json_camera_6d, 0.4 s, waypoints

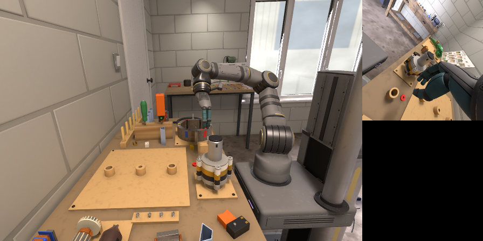R 88 14 652, 0 95 31, -4 31 -95, 18, tips 13 24 104, 20 55 105, 6 55 105. Base. Camera 383, -3 -94 -33
{"arm": {"position": [0.088, 0.014, 0.652], "rotation": [0.999, 0.011, -0.038, -0.039, 0.305, -0.951], "gripper": 0.018, "thumb": [0.013, 0.024, 0.104], "index": [0.020, 0.055, 0.105], "middle": [0.006, 0.055, 0.105]}, "base": [0.000, 0.000, 0.000]}

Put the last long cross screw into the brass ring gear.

{"arm": {"position": [0.111, 0.021, 0.741], "rotation": [0.999, -0.018, -0.047, -0.039, 0.327, -0.944], "gripper": 0.018, "thumb": [0.012, 0.024, 0.104], "index": [0.020, 0.055, 0.105], "middle": [0.006, 0.055, 0.105]}, "base": [0.000, 0.000, 0.000]}
